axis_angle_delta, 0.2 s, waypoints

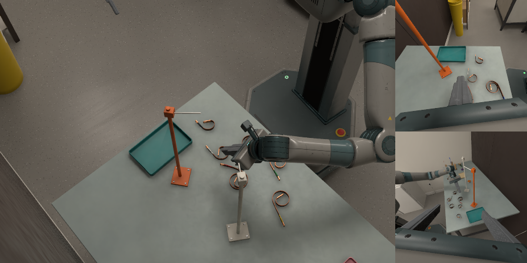R 651 -189 1304, -1 79 -61, 94 -20 -27, 128. L 635 255 979, 20 -60 -78, -95 -32 0, 0. Camera 1094 870 2474, -25 -43 -87, -82 57 -5

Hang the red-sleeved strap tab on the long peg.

right position: 0.1 0.0 0.0
left position: 0.0 0.0 0.0; rotation: -0.95 0.00 -0.30 0.1; gripper: 1.0
